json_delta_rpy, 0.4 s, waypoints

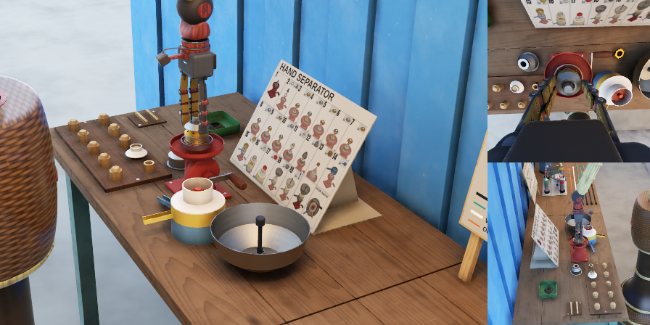R 572 97 181, -1 0 -100, 4 -100 0, 56. Camera -122 -1538 956, 40 80 -45, 90 -44 1

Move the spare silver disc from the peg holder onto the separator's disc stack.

{"arm": {"position": {"x": -0.2, "y": 0.4, "z": -11.4}, "rotation": {"roll": 0.0, "pitch": -0.2, "yaw": 0.0}, "grip": 0.36}}
